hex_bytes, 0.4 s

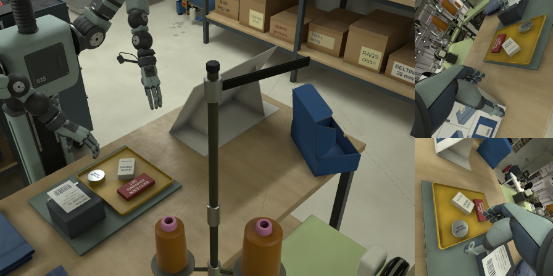R -392 848 1038, 0 100 2, 99 0 -13, 74, tips 12 -4 104, 17 83 105, 3 83 105, -10 83 102. L -209 824 1286, 0 100 1, -33 -1 94, 77, tips 12 6 105, 18 -84 105, 3 -84 105, -11 -85 102. Base. Camera 1808, -1 61 79, 100 1 0

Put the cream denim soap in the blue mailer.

A04B8C9318067F36551468008008008008008008008008008008008008068057FD8008008000A6800800800800800800800800800800800800800800800
